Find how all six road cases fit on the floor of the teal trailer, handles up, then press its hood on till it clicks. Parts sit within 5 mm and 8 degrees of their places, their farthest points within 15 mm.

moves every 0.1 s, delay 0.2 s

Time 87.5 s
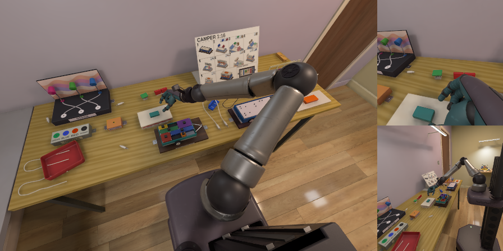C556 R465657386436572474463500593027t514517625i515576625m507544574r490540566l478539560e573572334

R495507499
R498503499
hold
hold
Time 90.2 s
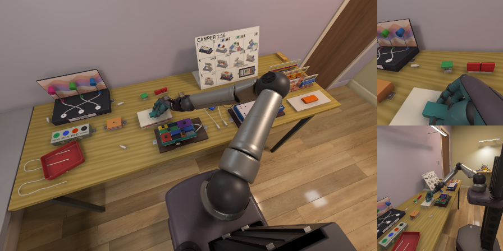C556 R454671384435571474463500593012t516528624i516566625m507544570r490540562l479539556e568587345

Rm500500497r500501497l500500498
R500498499
R500492499m500500497l500501498
R500484499r499501499
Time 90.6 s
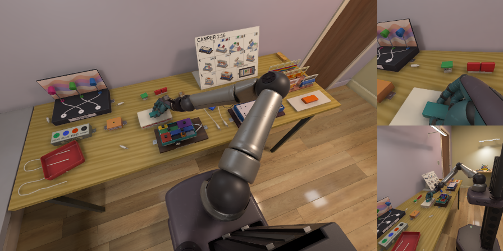C556 R454671384435571474463500593012t516528624i516566625m507544566r490540559l479539553e568587345

R501472499
R502462498m500501499r500501499l500501499
R507453493500501500500
R514448486
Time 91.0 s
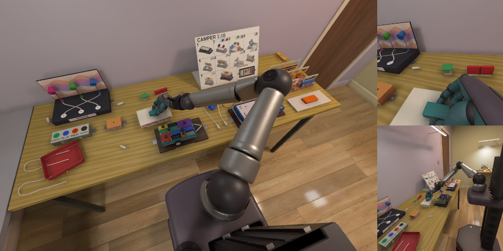C556 R454666384435571474463500593012t516528624i515566625m507544564r490541557l479540552e567582344

R525452476500502500500t501510498i501490498r499501499l500501500
R535461467t501512497i501488497
R543475459500502500500t501514496i502486496
R548487456t502516495i503484495
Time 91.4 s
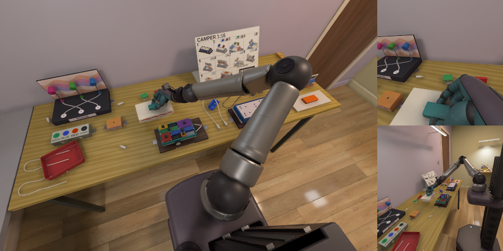C556 R459648379434571475465500594013t516528624i515566625m507545563r490542556l478541551e571563329

R548497455t502518495i503482494
R546503457500501500500t502519494i503481493
R539509463t502521494i503479493
R531514470500501500500
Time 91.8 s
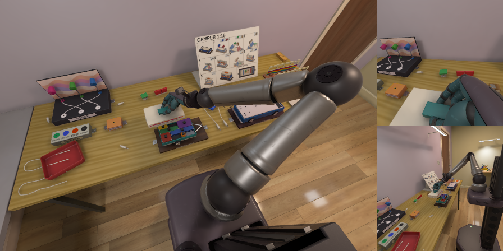C556 R474643366434571477466500594012t516528624i516566625m507545563r489543556l478542551e582559315

R519517481
R510517491t501514496i502485496
R503512497499500500500t501508498i501491498
hold
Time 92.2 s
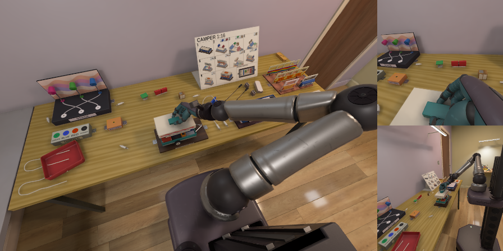C556 R485647355434571478468499595012t516529624i515566625m507545563r489543556l478542551e593564303

hold
hold
R500502499500500501500
R500505500
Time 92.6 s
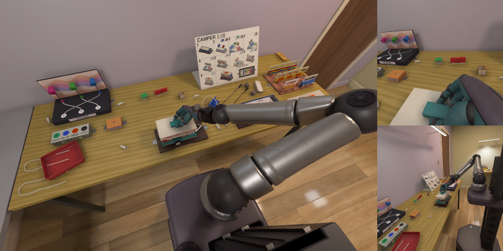C556 R486650355433571477468500595013t516528624i515566625m507545563r489543556l478542551e594566304

R500508500501500501500
R500509499
R500510499
R500510499
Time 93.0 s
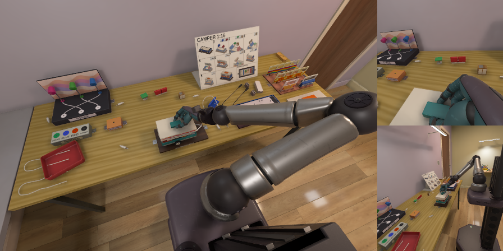C556 R486652355433570477468499595013t516528624i515566625m507545563r489543556l478542551e596569305

R500509499
R500507499
R500505499
R500504500
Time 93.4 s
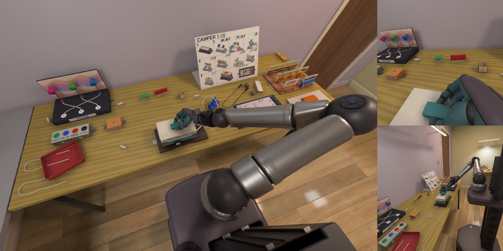C556 R486656355433570478468499595013t516528624i515566625m507545563r489543556l478542551e597573307

R500504500
hold
R500502499
Rt500512497i501488497
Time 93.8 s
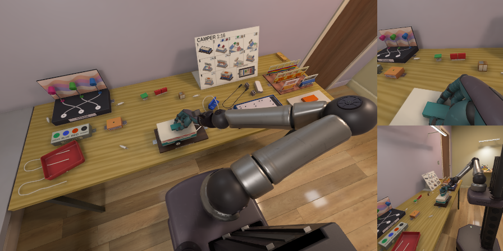C556 R486658355433570478468499595013t516528624i515566625m507545563r489543556l478542551e598575308

Rt500510497i501489497
Rt500513497i502487496
Rt500515496i502485495
Rt501518495i503482494
R500502499t501520493i503480493
R500504499t501522493i503479493
R500506499
R500507499
R500509499
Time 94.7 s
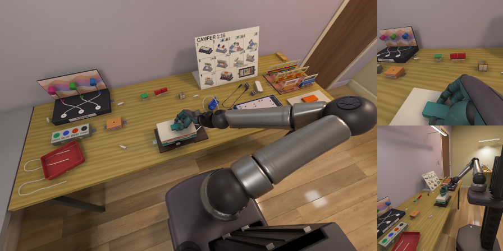C556 R486658355433570478468499595012t517528624i515566625m507545563r489543556l478542551e598576308

R499510499
R499512499
R499513499
hold
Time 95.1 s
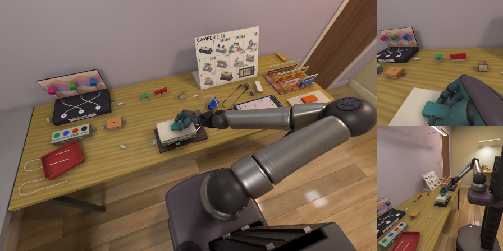C556 R486658355432570478467498594012t518528624i516565625m507545563r489543556l478542551e598577309

hold
hold
R498509499
R498507499
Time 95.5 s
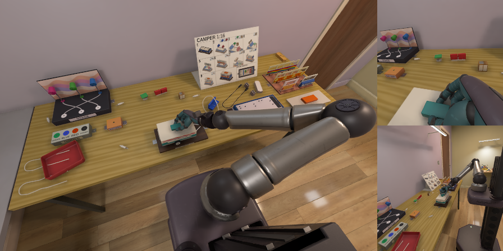C556 R486658355432570478467498594012t519528624i517565625m507545563r489543556l478542551e599578309

R498504499
R498502499
R499500499
R499498499
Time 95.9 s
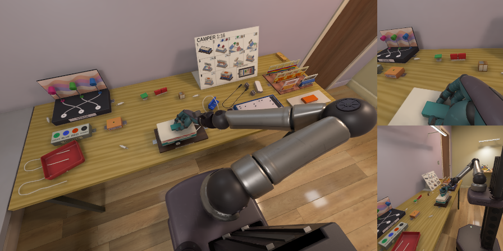C556 R486658355432570478467498594012t518528624i516565625m507545563r489543556l478542551e599578308

hold
hold
Rt501514496i502485496
Rt501509498i502491498
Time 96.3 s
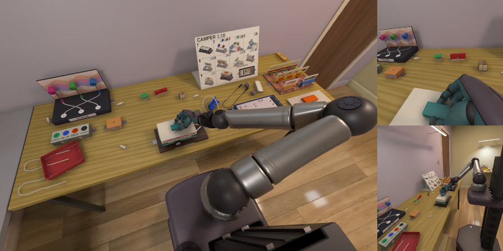C556 R486658355433571478468499595012t516529624i515566625m507545563r489543556l478542551e598576308

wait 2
R500499499
R500498499
Rt501511497i501489497
Rt502513496i502487496
Rt502516496i502485496
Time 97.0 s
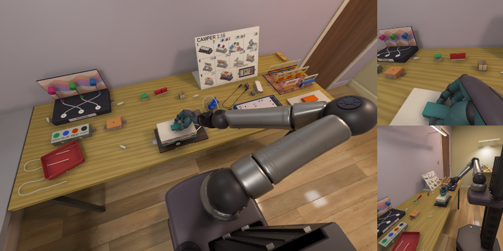C556 R486658355433571478468499595013t516528624i515566625m507545563r489543556l478542551e598575308

Rt503518495i503483495
Rt503520494i503481494
R500499499t504522493i504479493
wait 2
Ri502479492
R499499499t502519494i501482494
Rt501508498i501492498
Rt500499500i501501500
Rt501497500i501503500
Rt501496500i501504500
Rt501491500i501509500m500499504r500500503l500499503
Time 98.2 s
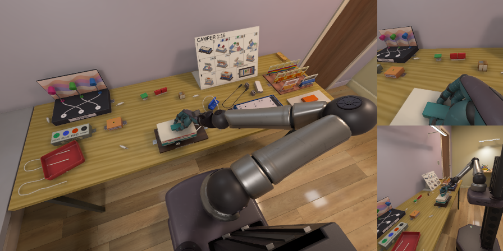C556 R486658355433571478468499595014t516527624i516567625m507545563r489543556l478542551e598575308

Rt499493500i499507500m500499506r500499504
Ri499504500m499500506r500498507l501498506
Rm499500506l501499503
Rm500499505r500501503l500500503
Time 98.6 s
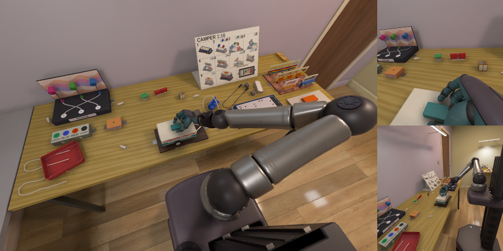C556 R486658355433571478468499595026t516519624i516575625m507544568r490542559l478541554e598575308

Rr500500502l500500502
Rm500500502r500500502
hold
R500497499500500501500r500499501l501500501
R500493500499500502500
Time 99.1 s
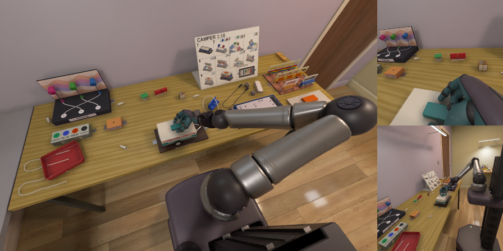C556 R486658355433571478468499595026t515518624i515576625m506543574r490541565l478540558e598575308

R501487501499500503500
R503482503499500504500
R505476506498500505500
R508471509498500506500
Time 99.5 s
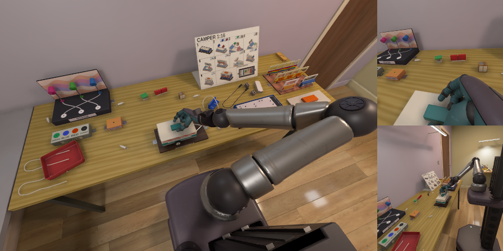C556 R486655355431569477468499595026t515518624i515576625m506544574r490540566l479540559e598575307

R512469514497500506500
R514470516497499507500
R514474518498499506500
R513478516498500505500
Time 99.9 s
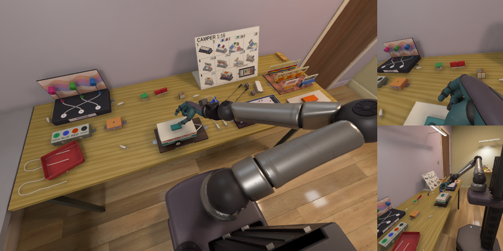C556 R489645359427563475468500595026t515518624i515576625m506544574r490540566l479540559e599571301

R511484513499500504500
R508489510
R505493506
hold
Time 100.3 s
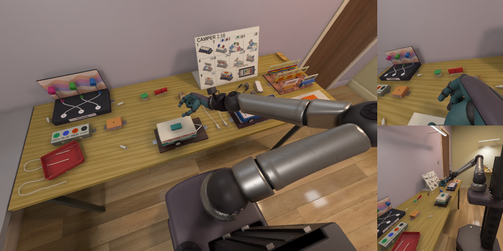C556 R494638364423558473467500594026t515518624i515576625m506544574r490540566l479540559e599568297

hold
hold
hold
hold
